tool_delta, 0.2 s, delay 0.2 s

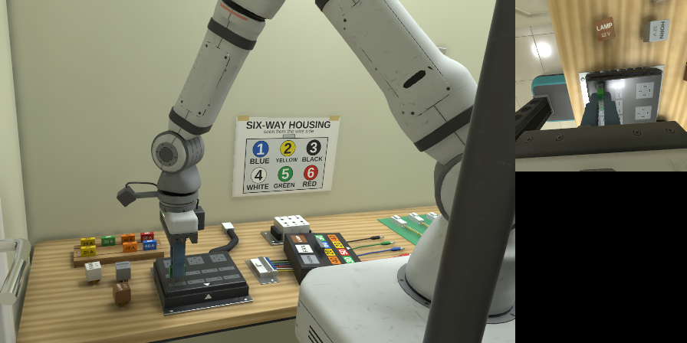R -117 418 722, 1 100 0, -35 1 94, 8. Base. Camera 488, 2 30 95, 100 -7 0

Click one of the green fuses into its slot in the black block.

R500499512499501500492 B500500500
